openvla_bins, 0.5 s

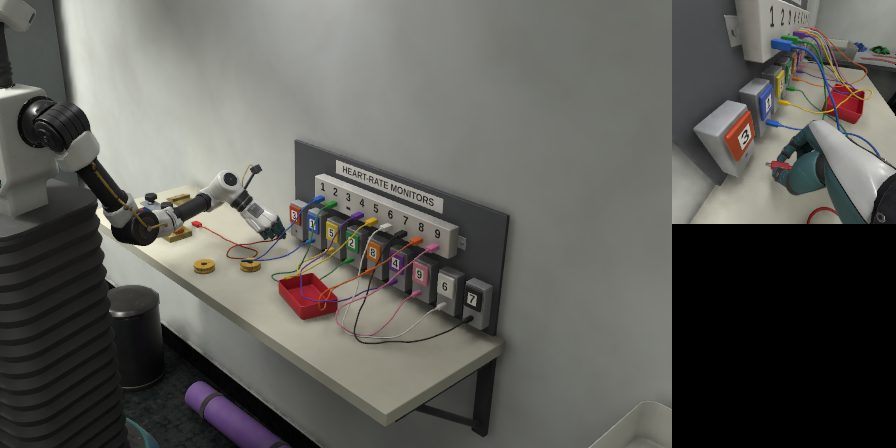R -168 32 2175, 40 63 67, 66 31 -68, 1, tips 16 36 124, 17 57 126, 6 45 62, -10 43 56, -22 42 51. Base. Camera 1829, 1 -91 -41

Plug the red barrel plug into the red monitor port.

134 126 134 131 141 130 0 128 128 128 128 128 128 128 128 128 128 128 128 128 128 128 128 128 128
